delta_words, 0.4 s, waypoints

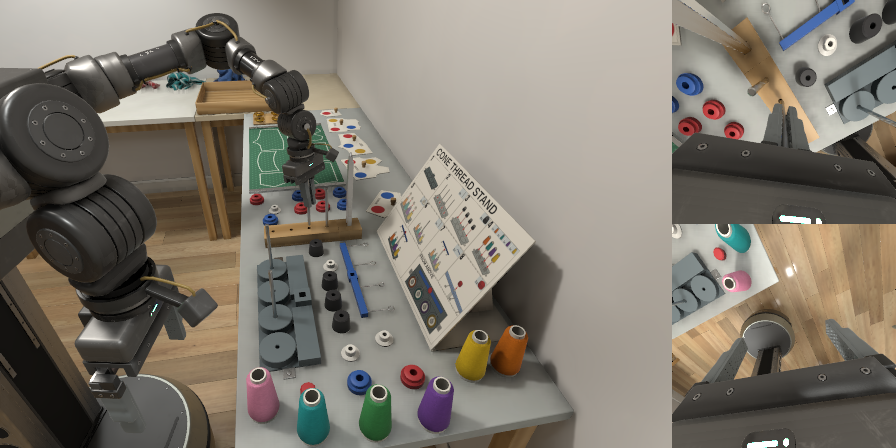R -207 408 280, 0 100 0, -4 0 -100, 110. L -67 549 894, 12 99 -9, -58 0 -82, 7. Base. Camera 675, 0 57 82, 100 -1 0

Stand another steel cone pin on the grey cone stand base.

R right 0 L right 18 up 20 near 148 cw 28 close 7 B500500500
